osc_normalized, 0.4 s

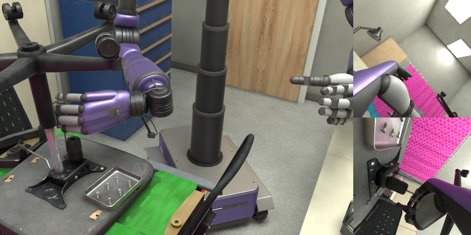R 448 -721 913, -70 -69 -19, 68 -72 10, 26, tips 26 55 217, 37 107 219, 8 109 219, -21 105 213, -48 107 191. L 753 12 1080, -18 -98 10, -96 15 -24, 168, tips 26 18 216, 37 -182 218, 7 -183 219, -22 -184 213, -49 -181 180. Camera 1647 -705 1605, -81 26 -52, 29 96 2

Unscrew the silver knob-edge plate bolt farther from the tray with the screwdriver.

[0.000, -0.001, -0.018, 0.000, 0.000, 0.000, 0.86, 0.000, 0.000, 0.000, 0.000, 0.000, 0.000, 0.000, 0.000, 0.000, 0.000, 0.000, 0.000, 0.000, 0.000, 0.000, 0.000, 0.000, 0.000, 0.000, 0.000, 0.000, -1.00, 0.000, 0.000, 0.000, 0.000, 0.000, 0.000, 0.000, 0.000, 0.000, 0.000, 0.000, 0.000, 0.000, 0.000, 0.000]
